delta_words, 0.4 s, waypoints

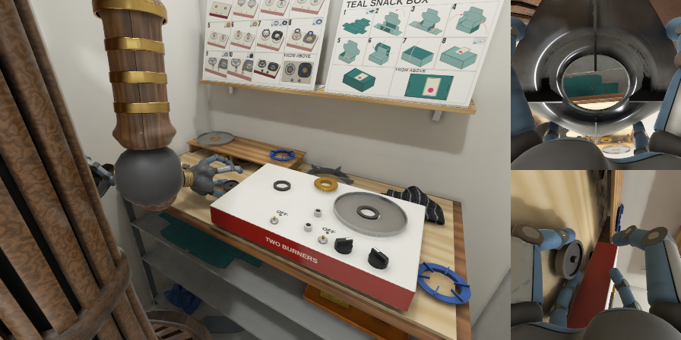R -97 493 880, 75 29 59, 60 -68 -43, 87, tips 0 -57 179, 49 0 178, 0 49 178, -56 3 179. L -562 415 666, 12 98 13, -99 13 -5, 195, tips 0 126 167, 127 0 167, 0 -127 167, -127 0 167. Base. Camera 1362, -1 47 88, 100 1 0

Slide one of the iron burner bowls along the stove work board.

R right 0 tipaway 0 close 1t500501500i501500501m500501501r500500500 L up 1 tipaway 0t495458511i434500513m501566512r562499512 B500500500
